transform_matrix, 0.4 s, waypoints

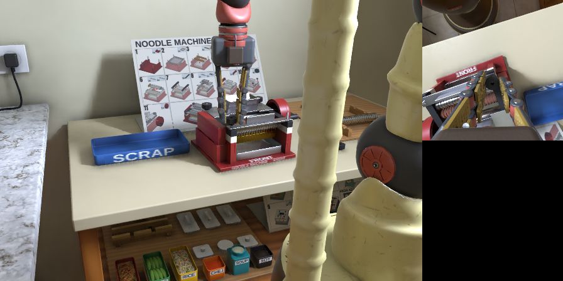R 452 101 139, -1 0 -100, 22 98 0, 26. Camera -359 430 432, 87 -30 -38, -32 -95 0
matrix: -0.975 0.221 -0.010 0.452 0.221 0.975 -0.001 0.101 0.010 -0.003 -1.000 0.139; gripper: 0.026

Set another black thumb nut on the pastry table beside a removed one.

matrix: -0.975 0.223 -0.010 0.446 0.223 0.975 -0.001 0.082 0.009 -0.003 -1.000 0.169; gripper: 0.021
